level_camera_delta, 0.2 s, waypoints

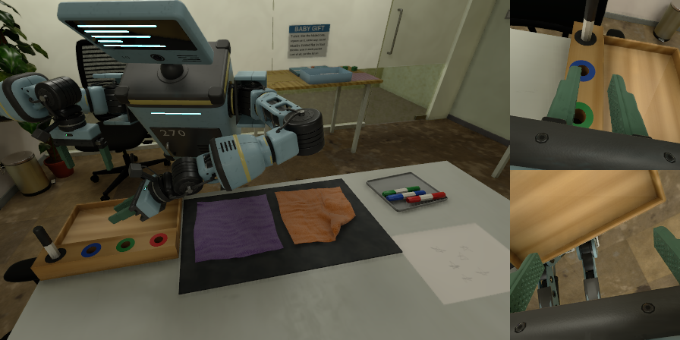R -490 391 634, -1 100 0, -100 -1 8, 110. L -352 439 477, -89 45 -12, -12 2 99, 29. Base. Camera 1351, -1 55 83, 100 2 0

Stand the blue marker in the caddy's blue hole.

R500500500500499499500 L601498530503500481500 B500500500
